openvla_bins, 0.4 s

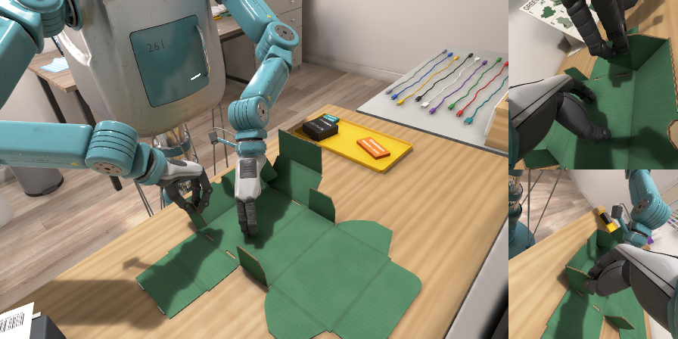R -125 77 690, 16 83 53, 71 -47 52, 0, tips 17 39 124, 21 52 125, 4 53 125. L -11 103 736, 9 80 59, 2 -59 80, 67, tips 14 -5 124, 21 -87 125, 4 -87 125. Base. Camera 537, -8 -80 -60

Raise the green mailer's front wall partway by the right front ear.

143 141 120 142 118 139 0 128 128 128 128 128 128 128 128 128 128 128 128 128 128 128 178 128 128 128 128 128 128 128 128 128 128 128 128
